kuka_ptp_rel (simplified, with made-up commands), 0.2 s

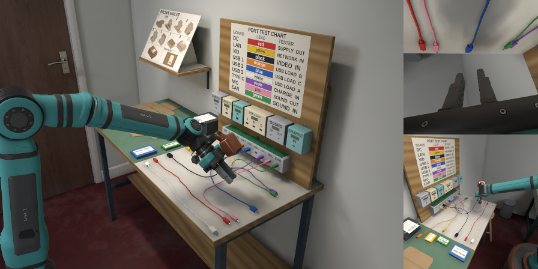R joints 9 3 112 -56 51 90, 710 -245 113, 29 -69 -66, 92 39 0, 23. Base. Camera -30 -951 781, 58 68 -44, 76 -65 -1

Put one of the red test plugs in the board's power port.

PTP_REL {A1 -0.67, A2 0.56, A3 1.02, A4 -2.04, A5 6.16, A6 7.31}
